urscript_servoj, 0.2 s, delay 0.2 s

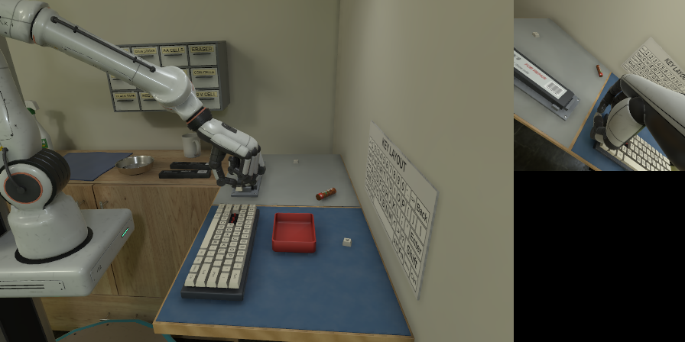R joints -11 -13 133 -24 27 17, 522 85 56, 0 0 -100, 100 0 0, 1, tips 25 50 155, 26 80 157, 9 64 89, -15 61 80, -31 59 72. Torso joints 418. Base. Camera 594 -689 412, -3 93 -37, 100 2 -4
servoj([-0.1932, -0.2227, 2.3273, -0.4174, 0.4771, 0.3012])
rq_move(254)
set_thumb([0.025, 0.050, 0.155])
set_index([0.026, 0.080, 0.157])
set_middle([0.009, 0.064, 0.089])
set_ring([-0.015, 0.061, 0.080])
set_little([-0.031, 0.059, 0.072])
set_torso([0.418])
set_base([0.000, 0.000, 0.0000])

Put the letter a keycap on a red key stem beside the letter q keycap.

servoj([-0.0887, -0.2261, 2.3258, 0.0219, 0.4563, -0.3074])
rq_move(255)
set_thumb([0.025, 0.057, 0.152])
set_index([0.027, 0.073, 0.154])
set_middle([0.009, 0.063, 0.090])
set_little([-0.030, 0.059, 0.073])
set_base([0.000, 0.000, -0.0001])
